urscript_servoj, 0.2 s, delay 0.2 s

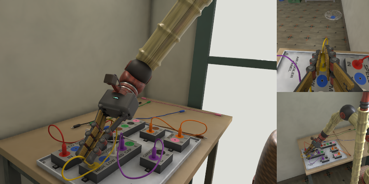R joints -30 20 40 86 78 51 44, 462 494 70, -19 77 -61, 97 24 0, 9. Torso joints 140. Camera 107 736 316, 65 -73 -22, -74 -67 6
servoj([-0.5231, 0.3420, 0.6912, 1.5079, 1.3586, 0.8940, 0.7710])
rq_move(237)
set_torso([0.140])

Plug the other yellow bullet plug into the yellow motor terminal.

servoj([-0.5233, 0.3449, 0.6925, 1.5073, 1.3579, 0.8909, 0.7705])
rq_move(255)
